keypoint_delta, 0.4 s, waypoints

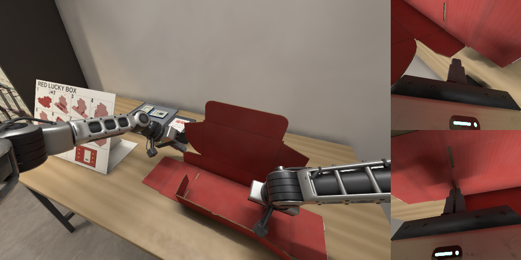R 212 476 280, 17 90 39, -92 0 40, 2. L -49 456 495, 66 73 15, -72 58 38, 0. Base. Camera 509, 0 59 81, 100 0 0

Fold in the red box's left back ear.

R503513502493501497501501493 L509500439486509506488511506 B500500500
